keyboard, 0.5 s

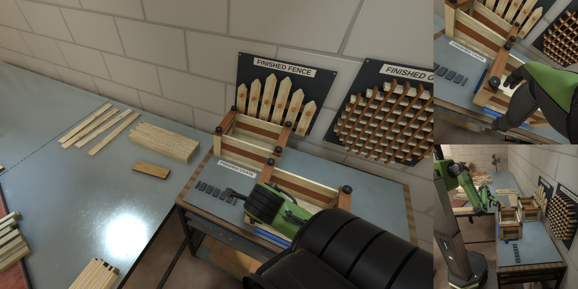R 132 608 292, -6 100 -6, 56 9 83, 75, tips 15 3 124, 24 90 125, 6 96 125, -10 40 66. Base. Head -35 47. Camera 1686, 0 73 68, 100 0 0

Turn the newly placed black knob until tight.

> d7 f4 w25 i3 q17 l4 x26 thumb 0 9 0 index 0 -10 0 middle 0 -12 0
